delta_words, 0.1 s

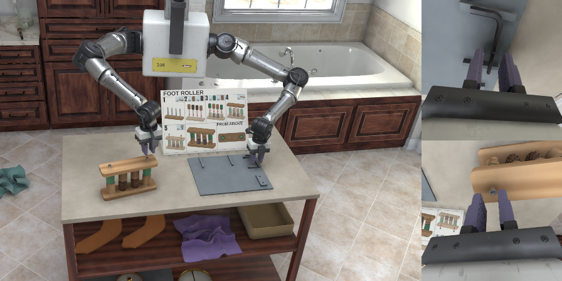R -158 1085 1581, 0 100 0, -86 0 -50, 21. L 318 1240 1791, 0 100 0, 97 0 24, 26. Base. Camera 1281, 5 54 84, 100 -9 0

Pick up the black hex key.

R right 0 L down 15 tipaway 0 close 26 B500500500
